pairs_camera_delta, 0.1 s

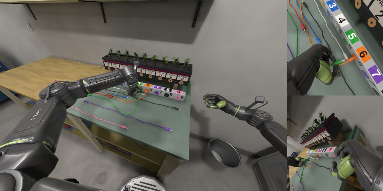R 340 32 547, -96 4 26, 17 -66 73, 8, tips 17 30 106, 18 64 107, 6 44 74, -10 40 66, -22 39 60. L -18 -18 659, 63 45 63, 73 -8 -67, 2, tips 18 -34 106, 19 -58 107, 7 -45 63, -10 -43 56, -22 -42 51. Base. Camera 505, 0 -74 -68

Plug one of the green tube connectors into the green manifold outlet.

R: position x=+0 y=+0 z=+0 rotation rx=+0.0 ry=+0.0 rz=+0.0 grip=+1 thumb thumb_x=+0 thumb_y=-1 thumb_z=+0 index index_x=+0 index_y=+0 index_z=+0 middle middle_x=+0 middle_y=+0 middle_z=+0 ring ring_x=+0 ring_y=+1 ring_z=+0 little little_x=+0 little_y=+0 little_z=+0 | L: position x=-21 y=-8 z=+19 rotation rx=-2.6 ry=-5.6 rz=-6.4 grip=-2 thumb thumb_x=+0 thumb_y=-5 thumb_z=-1 index index_x=+1 index_y=+6 index_z=-3 middle middle_x=+0 middle_y=+0 middle_z=+0 ring ring_x=+0 ring_y=+0 ring_z=+0 little little_x=+0 little_y=+0 little_z=+0 | base forward=+0 left=+0 turn_left=+0.0
